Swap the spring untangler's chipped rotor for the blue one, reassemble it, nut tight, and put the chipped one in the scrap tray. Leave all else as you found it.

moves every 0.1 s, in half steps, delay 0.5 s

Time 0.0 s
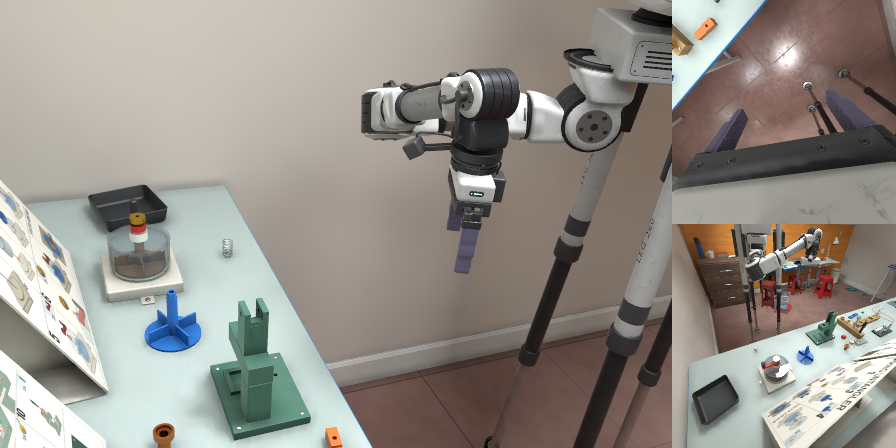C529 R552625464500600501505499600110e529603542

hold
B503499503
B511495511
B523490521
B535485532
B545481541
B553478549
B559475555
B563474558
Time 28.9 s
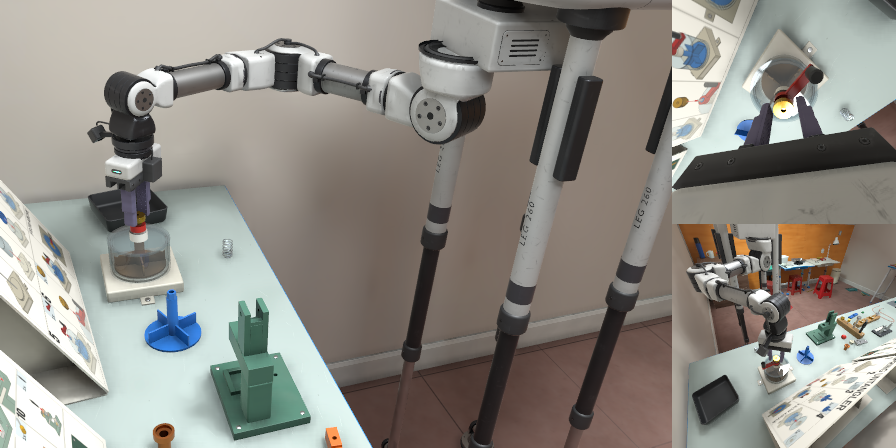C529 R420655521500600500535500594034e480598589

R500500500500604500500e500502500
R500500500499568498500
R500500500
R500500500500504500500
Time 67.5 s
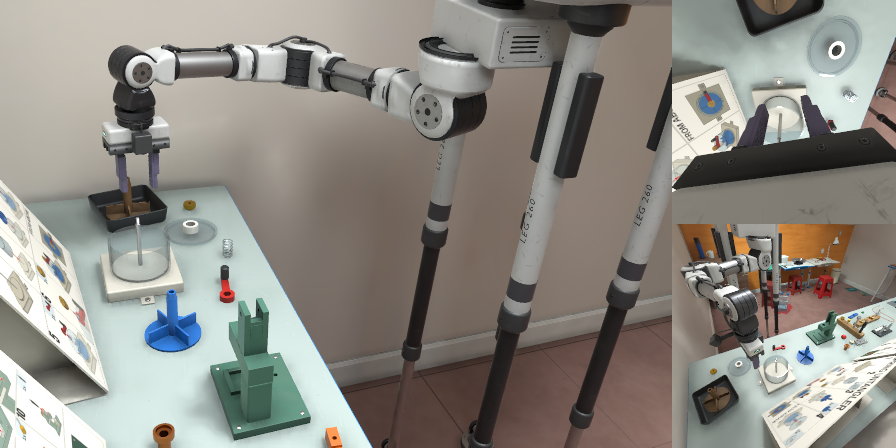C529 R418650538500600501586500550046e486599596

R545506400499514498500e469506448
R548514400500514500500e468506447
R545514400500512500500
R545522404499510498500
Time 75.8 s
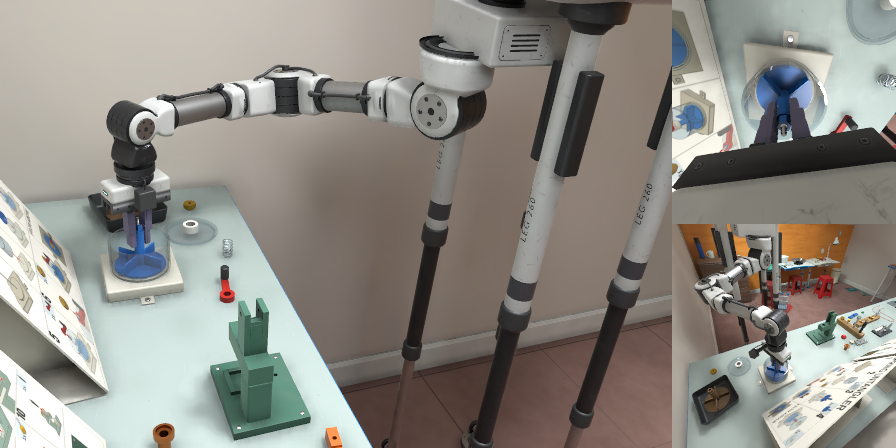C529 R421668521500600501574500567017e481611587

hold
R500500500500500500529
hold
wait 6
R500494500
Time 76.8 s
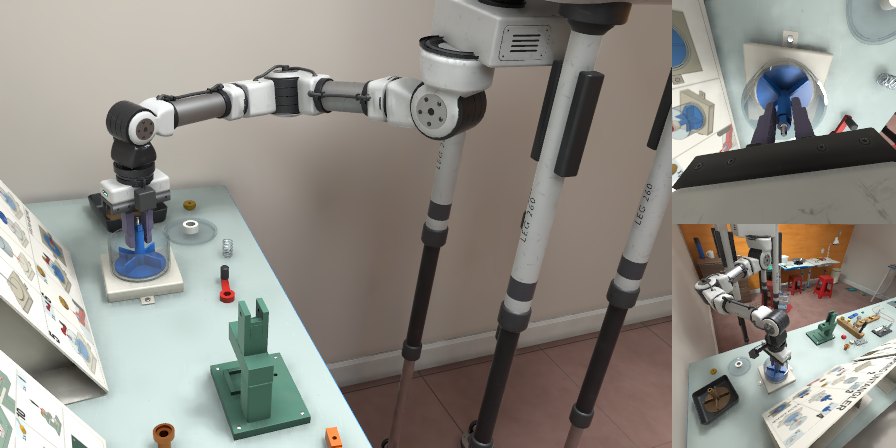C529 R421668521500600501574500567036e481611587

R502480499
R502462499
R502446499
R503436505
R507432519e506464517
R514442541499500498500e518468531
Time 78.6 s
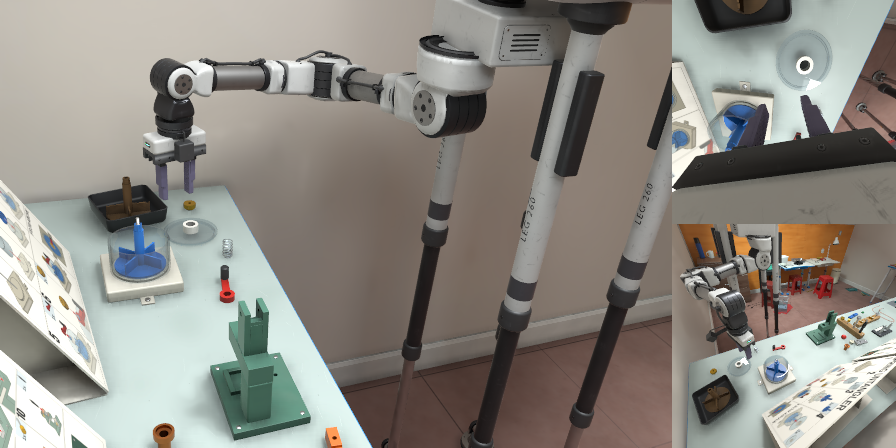C529 R433661557500600500574500567046e506611612

hold
hold
R500522500501500502500
R500544500
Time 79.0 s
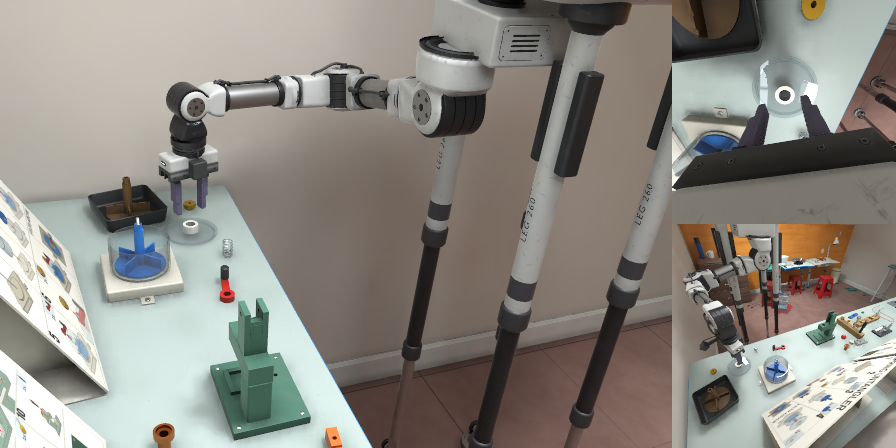C529 R436674565501600499574500567046e511616614

R500550500
R499538503
R498520501
R500506500
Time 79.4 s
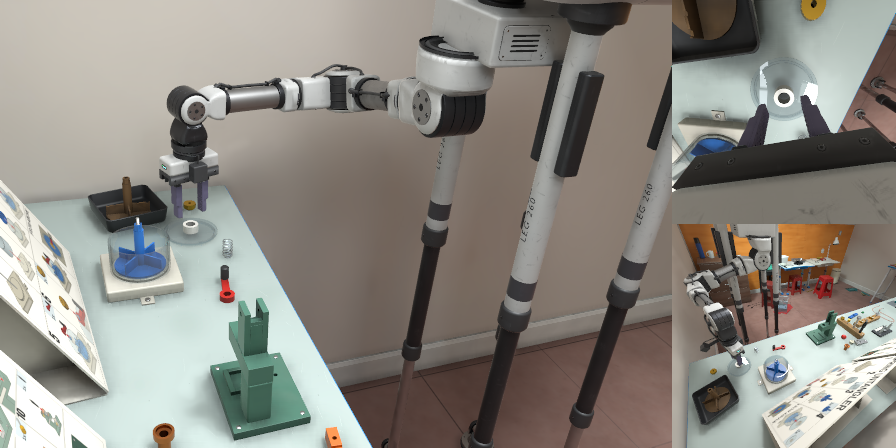C529 R436674565500600500574500567046e511616613

hold
hold
R500500500501500502460
R500500500501500502460
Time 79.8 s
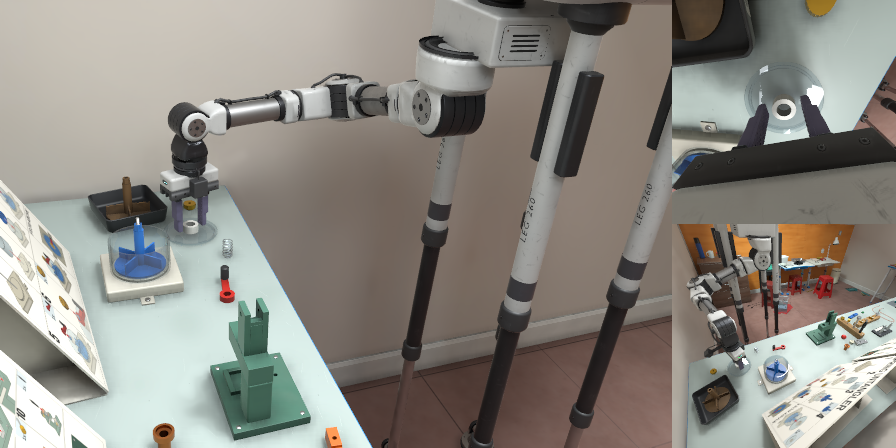C529 R436683565500600500574500567046e512621613

R500500500500500500460
hold
R500500500500500500460
R500500500500500500470
hold
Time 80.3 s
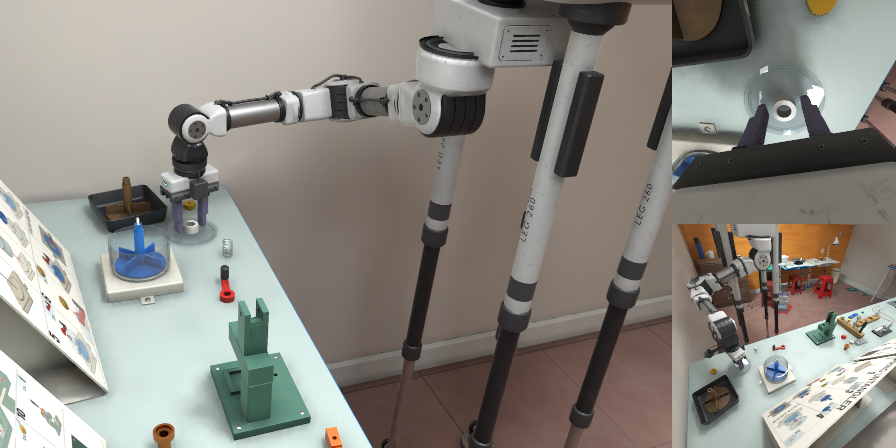C529 R436683565499600500574500567046e512621613

R500492500
R501482497
R498458494
R495438484
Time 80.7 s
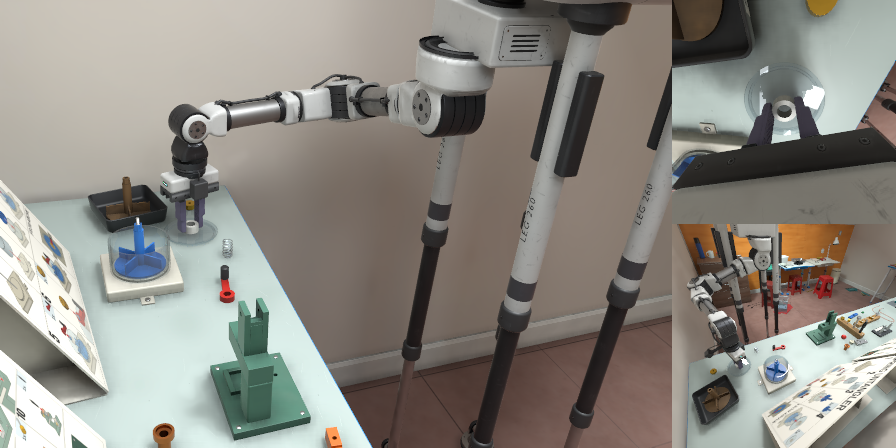C529 R436683565499600500574500567029e512621613

R489420469e470460493
R486412452e458454487
R482414438
R479422430
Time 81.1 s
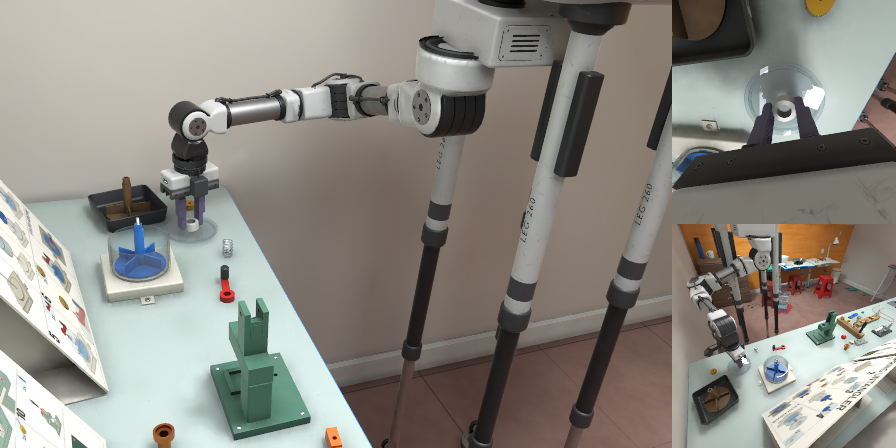C529 R436679564499600500574500567029e512620613

R475428424
R474434419
R473442413e434460445
R470450410
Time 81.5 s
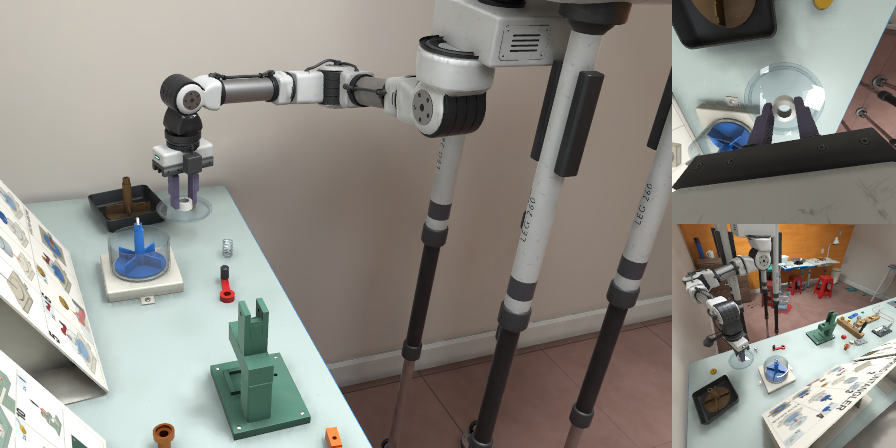C529 R433664558499600501574500567029e507613612

R471466411
R473486417
R479516438
R487540461
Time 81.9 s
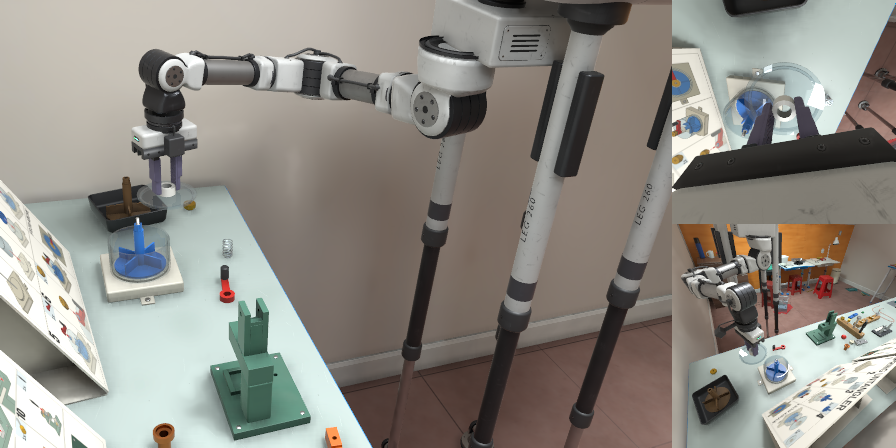C529 R427649540500600501574500567029e491604601

R494552483e495522489
R497548495e501518497
R500530500
hold
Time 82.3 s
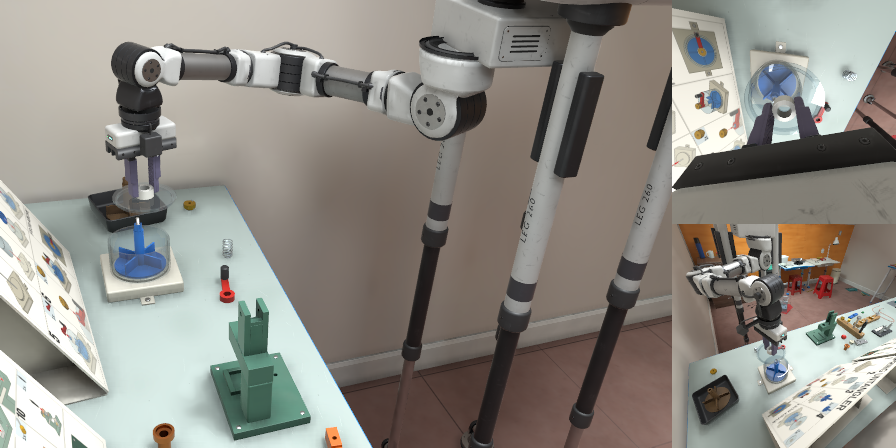C529 R422645523499600501574500567029e481602589

hold
hold
R498502501
R497506502
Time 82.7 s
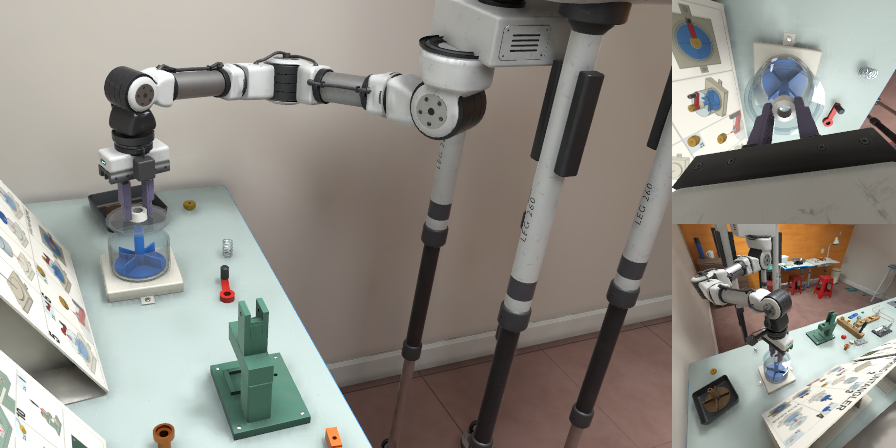C529 R421654521499600501574500567029e480606588

R497510502
R498512501
R498512501
R500512500
R500512500
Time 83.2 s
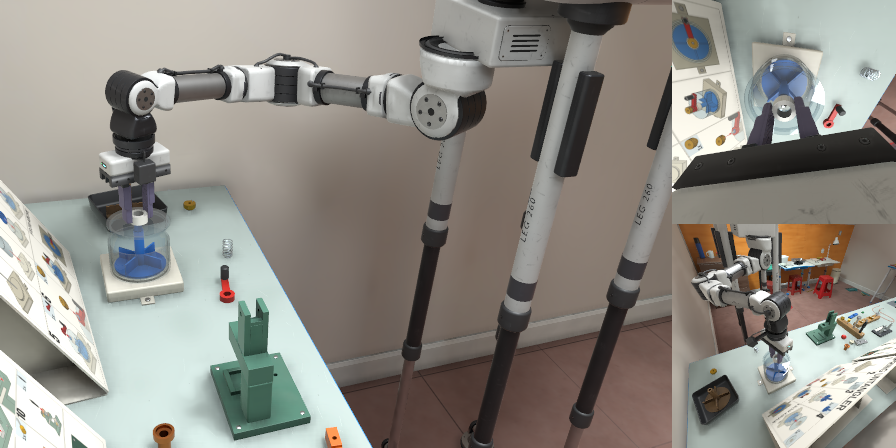C529 R421655521499600501574500567029e480606588

R500512500
R500512500
R500512500
R500510500
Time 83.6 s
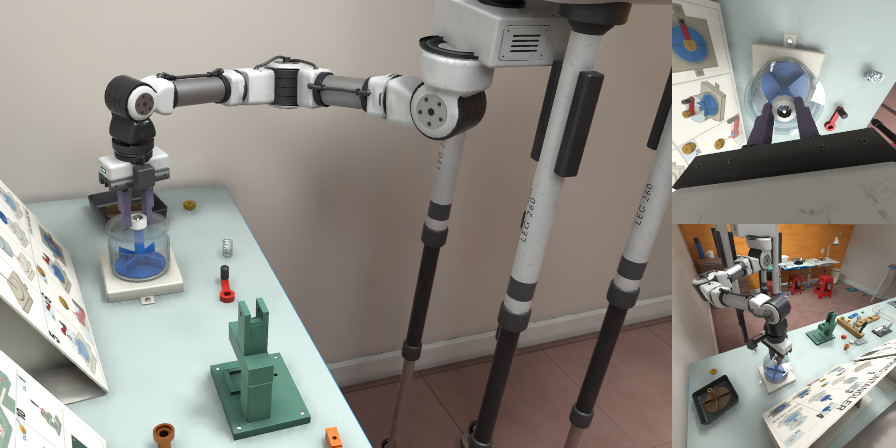C529 R420657521499600501574500567029e480607587

R500510500
R500512500
R500512500
R500512500
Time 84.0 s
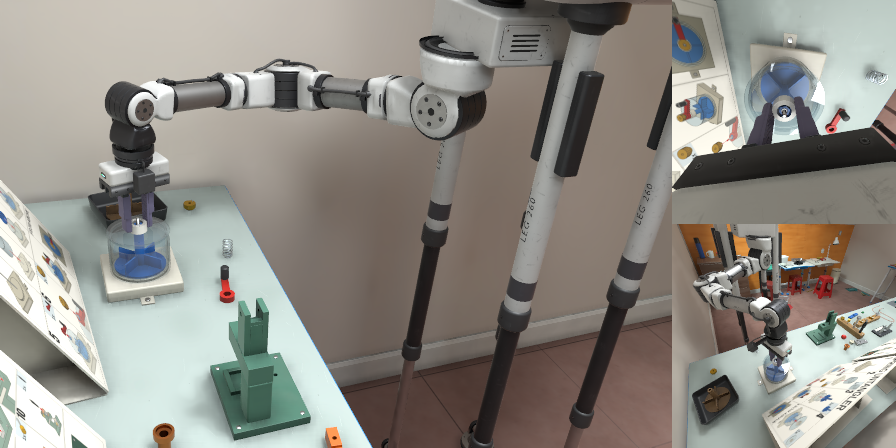C529 R420660521499600501574500567029e481609587

R500512500
R500510500
hold
hold
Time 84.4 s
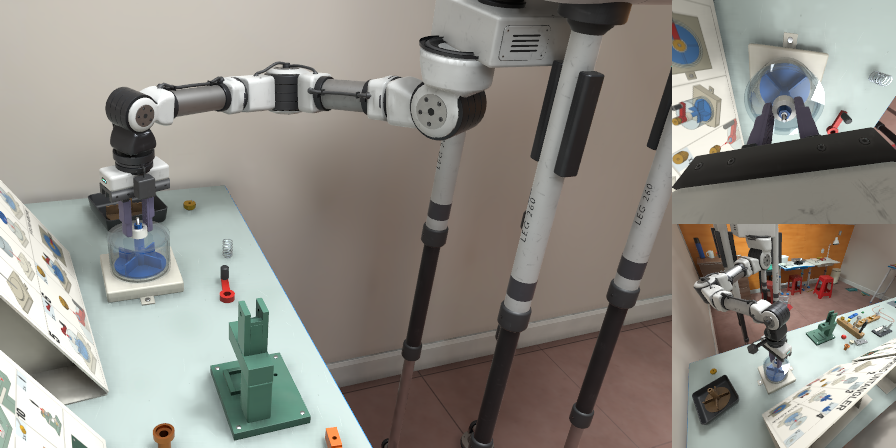C529 R420662521499600501574500567029e481610587

R500500500
hold
hold
hold
R500500500500500500517
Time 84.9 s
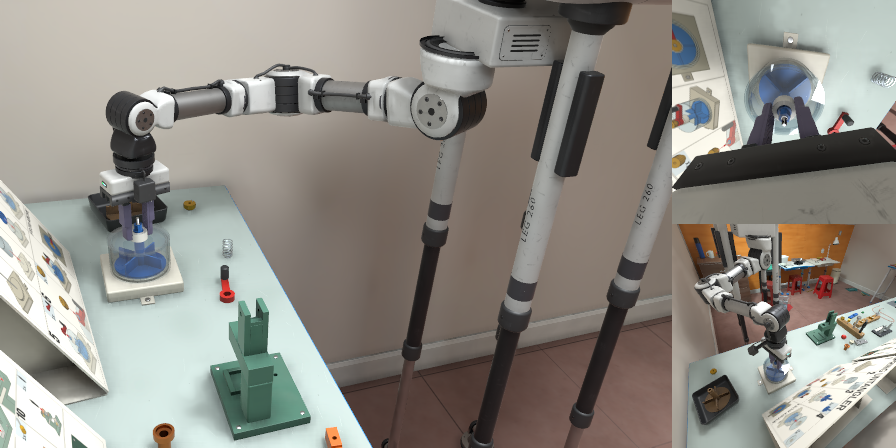C529 R420664521499600501574500567029e481611587

hold
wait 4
R500496500
R500482500
R504462500499502498500
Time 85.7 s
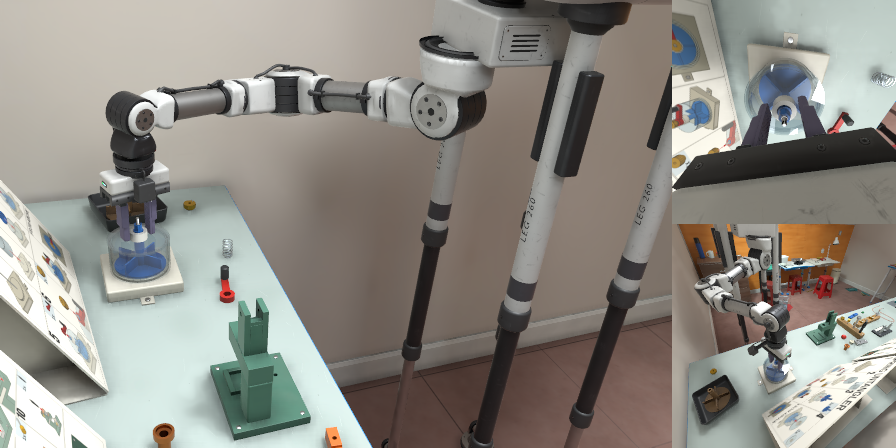C529 R420664521499600501574500567045e481611587

R512440497499506498500
R526430493499512498500e500472507
R546442487499516498500e503470512
R566466481499518498500e513466525
R582496476500522500500e517478527
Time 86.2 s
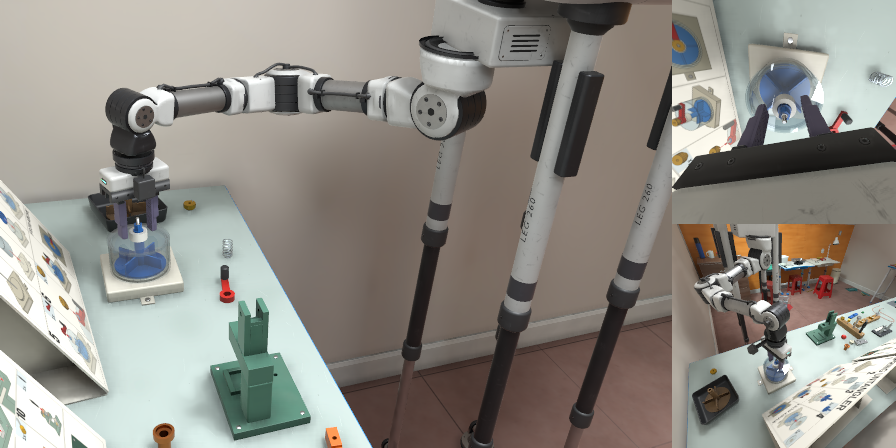C529 R420660521500600500575500566046e481610587

R591520475500526500500e518498524
R592540476499528498500e519522521
R586550475499528498500
R580558477501528497500
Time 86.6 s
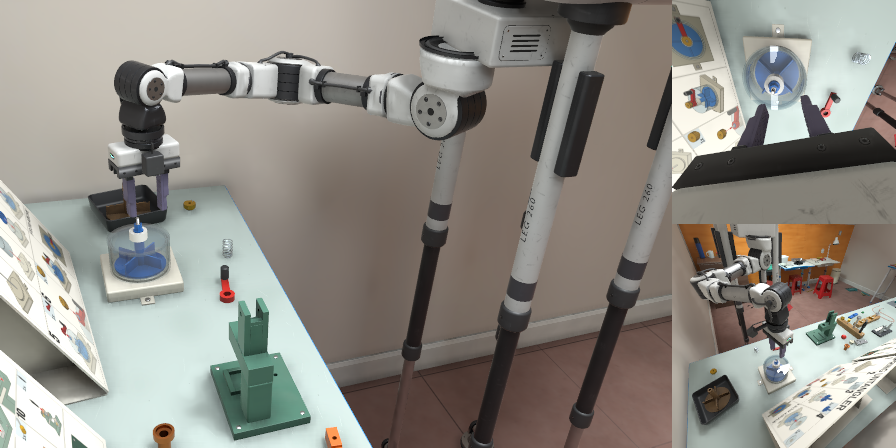C529 R429649519500600500581500558046e482604590

R574568478501526497500
R565574482500522500500
R551574486500518500500
R532562491500512500500e512534500
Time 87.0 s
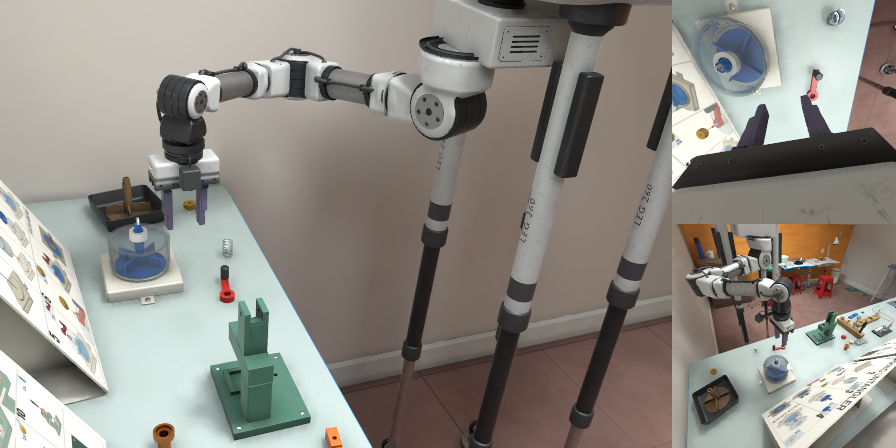C529 R448655514500600500591500542046e486606595

R517544496500506500500e507518500
R506522498
hold
hold
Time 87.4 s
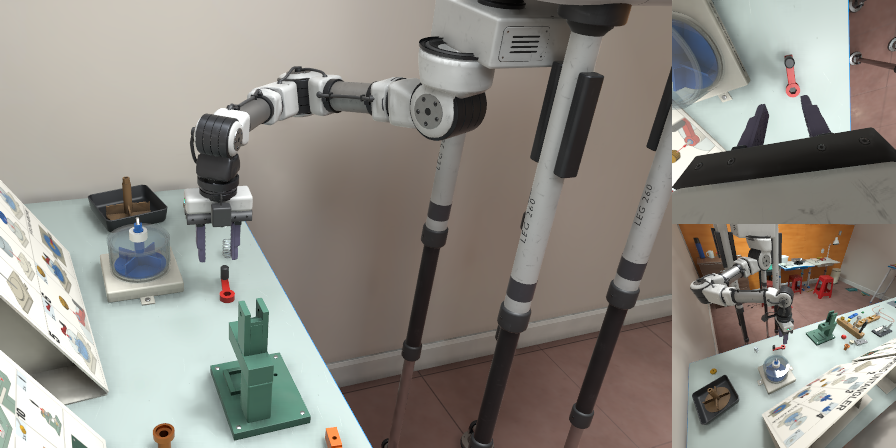C529 R461669510500600500596500527046e489616595

R498526501500502500500
R497550502
R498556501
R500540500
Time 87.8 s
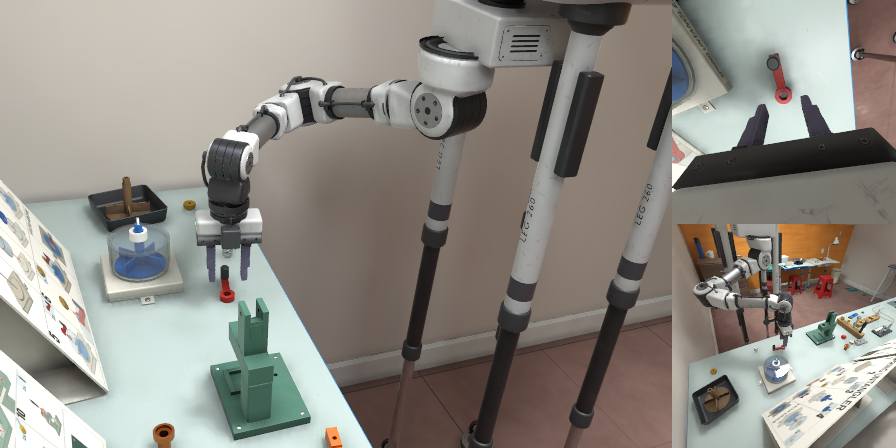C529 R463675509500600500597500524046e489618595

R500522500
hold
hold
hold
